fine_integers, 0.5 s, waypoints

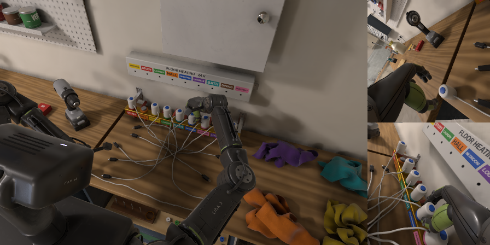R 677 -91 121, 8 12 -99, 70 70 14, 28, tips 14 25 124, 24 67 125, 6 67 125, -10 43 56, -22 42 51. L 314 262 83, -7 21 -97, -58 -80 -13, 51, tips 14 -14 124, 23 -80 125, 6 -80 126, -10 -41 66, -22 -39 59. Base. Camera -60 -299 875, 66 22 -72, 33 -94 1
67731,-9141,12101,11811,28714,2184,2757,1418,2467,12375,2352,6731,12523,558,6717,12503,-998,4309,5614,-2198,4202,5089,31351,26223,8284,-28128,8990,1957,5100,1439,-1374,12390,2345,-7975,12499,615,-7972,12553,-986,-4051,6593,-2162,-3948,5946,0,0,0

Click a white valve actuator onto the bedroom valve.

67705,-9179,12195,11801,28702,2227,1508,1424,2367,12380,2371,6852,12535,561,6836,12515,-1020,4252,5596,-2163,4203,5079,31290,25952,6357,-28077,9095,1825,5127,1444,-1295,12388,2355,-8034,12492,614,-7967,12557,-987,-4052,6579,-2142,-3948,5949,0,-7,-5
